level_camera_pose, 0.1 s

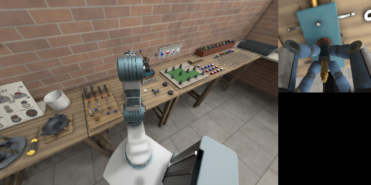R -58 558 586, 0 100 0, 85 0 -52, 30, tips 0 -25 157, 24 0 157, 0 24 157, -25 0 157. Base. Head -54 46. Camera 1558, 0 72 69, 100 0 0
R486640396500600500585500448030t500500500i500500500m500500500r500500500 B500500500 E500500

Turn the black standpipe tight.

R486640397500600500585500448070t500481501i521500500m500521501r480500500
